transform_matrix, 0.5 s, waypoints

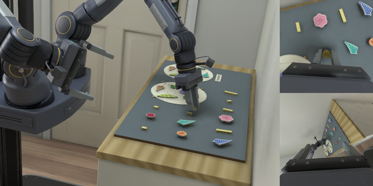R 371 -344 247, 66 63 -42, -30 -29 -91, 110. L 584 43 42, 31 -11 -95, -32 -95 0, 29. Base. Camera 724 -1320 653, -22 89 -39, 96 27 8
right matrix: 0.693 -0.301 0.656 0.371 -0.721 -0.294 0.627 -0.344 0.004 -0.907 -0.421 0.247; gripper: 0.110
left matrix: 0.894 -0.325 0.309 0.584 -0.307 -0.946 -0.107 0.043 0.327 0.001 -0.945 0.042; gripper: 0.029
base: 0.000 0.000 0.000

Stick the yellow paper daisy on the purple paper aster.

right matrix: 0.693 -0.300 0.655 0.371 -0.721 -0.296 0.627 -0.344 0.006 -0.907 -0.421 0.247
left matrix: 0.894 -0.325 0.310 0.569 -0.306 -0.946 -0.107 0.091 0.328 0.001 -0.945 0.064
